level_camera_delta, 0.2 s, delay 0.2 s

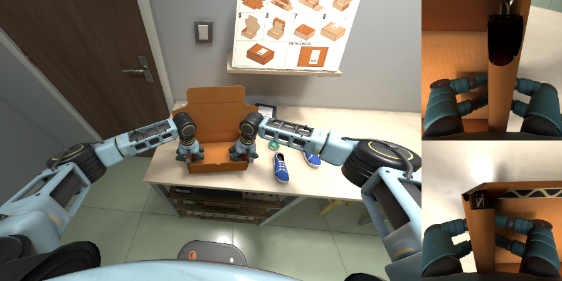R 140 558 357, -1 100 0, -100 -1 -6, 4, tips 19 -13 107, 19 6 108, -19 7 107, -19 -12 109. L -92 557 354, 0 100 0, -100 0 -7, 3, tips 19 12 108, 19 -7 108, -19 -8 108, -19 12 108. Base. Camera 574, 0 77 64, 100 0 0

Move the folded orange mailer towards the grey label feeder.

R496498497501498499496t500506496i500487488m500489490r500515488 L498498498500500499497t500492494i500512489m500511490r500486489 B511489500
